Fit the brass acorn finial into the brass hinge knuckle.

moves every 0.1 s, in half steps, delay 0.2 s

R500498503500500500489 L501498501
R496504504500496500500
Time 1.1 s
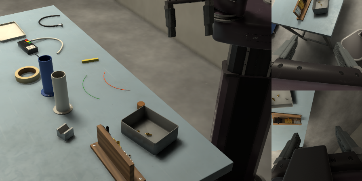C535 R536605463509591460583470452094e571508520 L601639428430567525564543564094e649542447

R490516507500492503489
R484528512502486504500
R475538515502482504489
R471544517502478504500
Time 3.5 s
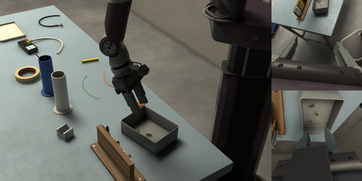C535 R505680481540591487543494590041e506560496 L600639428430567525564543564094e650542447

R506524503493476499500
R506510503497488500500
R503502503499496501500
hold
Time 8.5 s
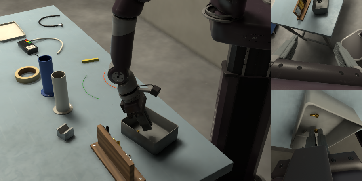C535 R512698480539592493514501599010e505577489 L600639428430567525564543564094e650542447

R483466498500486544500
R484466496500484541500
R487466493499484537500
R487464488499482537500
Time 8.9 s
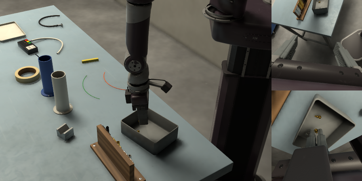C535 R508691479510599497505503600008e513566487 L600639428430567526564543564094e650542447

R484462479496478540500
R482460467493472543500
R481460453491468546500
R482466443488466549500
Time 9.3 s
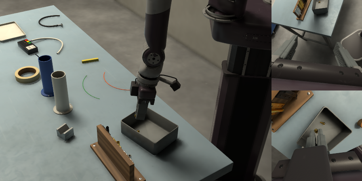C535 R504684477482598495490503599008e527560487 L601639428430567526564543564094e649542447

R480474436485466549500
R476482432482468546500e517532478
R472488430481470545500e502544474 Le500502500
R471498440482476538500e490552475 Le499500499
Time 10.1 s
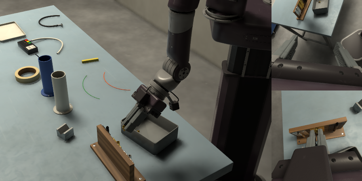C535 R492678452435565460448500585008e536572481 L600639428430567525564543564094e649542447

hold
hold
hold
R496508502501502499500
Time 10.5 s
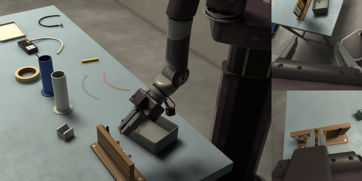C535 R490678451434562458447500585008e536574481 L601639428430567525564543564094e649542447

R490518502
R492524500503502500500
R496524502
R500518503
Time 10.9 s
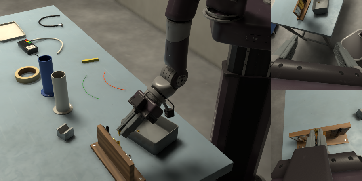C535 R489681451434563459447499585008e535577480 L601639428430567525564543564094e649542447

R500512503
R501506501
hold
R503500503
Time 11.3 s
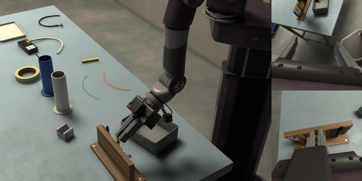C535 R488685451433563460448499585008e534580480 L600639428430567525564543564094e649542447

hold
hold
hold
hold
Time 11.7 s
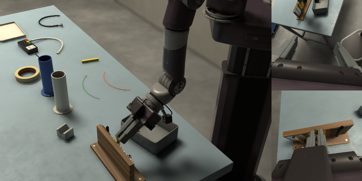C535 R488685451433563460448499585008e534581480 L600639428430567525564543564094e649542447

R501498501
R501500501
R501502501
R501502501
R503504503
R503504503501500499500
hold
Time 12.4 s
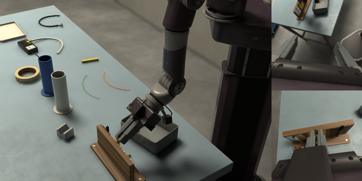C535 R488686450433563460448499585008e534581480 L601639428430567525564543564094e649542447

hold
hold
R501500501
R501502501500500500507
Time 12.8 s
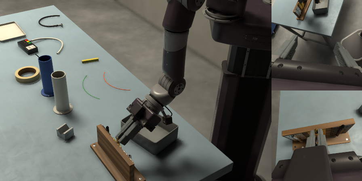C535 R488687450434564460448498585008e534582480 L600639428430567525564543564094e649542447

R501502501
R501502501
hold
hold
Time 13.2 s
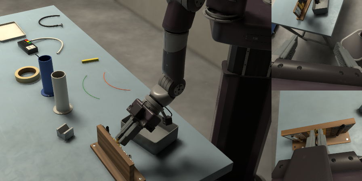C535 R488687450434564460448498585009e534582479 L601639428430567525564543564094e649542447

hold
R500500503500500500521
hold
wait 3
R501500501
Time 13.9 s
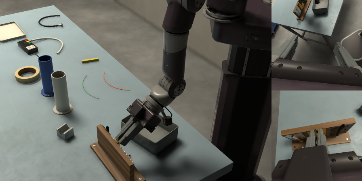C535 R488687450434563460447498585009e534583479 L601639428430567525564543564094e649542447

hold
hold
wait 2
R506492505
R515484511
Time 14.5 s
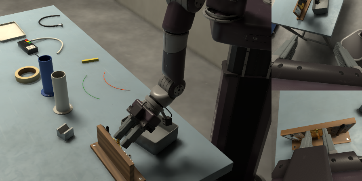C535 R488688450434564460448498585030e534583479 L600639428430567525564543564094e649542447

R531468520
R545446528e521448501 Le501502499
R549436532e523438499 Le500504500
R545438528e523442502 Le501502501
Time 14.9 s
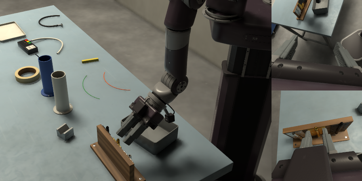C535 R491685452434564460448498585030e536579480 L600639428430567525564543564094e649542447

R535450521
R523462516
R513476509
hold
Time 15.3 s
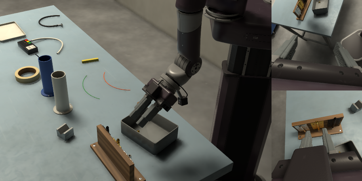C535 R501672458434564460448498585030e540567481 L601639428430567526564543564094e650542448

R501496501
hold
hold
hold
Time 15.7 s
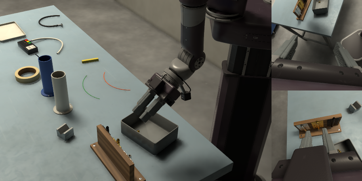C535 R502669459434564460448498585030e542564481 L601639428430567525564543564094e650542448

hold
hold
hold
hold
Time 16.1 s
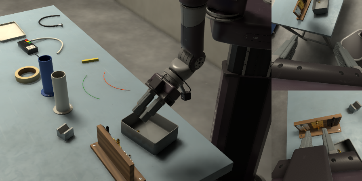C535 R502669459434564461448498585030e542564481 L601639428430567525564543564094e650542448

hold
hold
hold
hold
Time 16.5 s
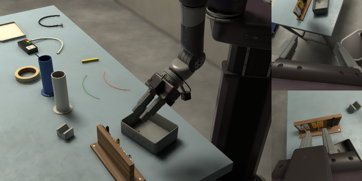C535 R502669459434564461448498585030e542564481 L601639428430567525564543564094e650542448

done
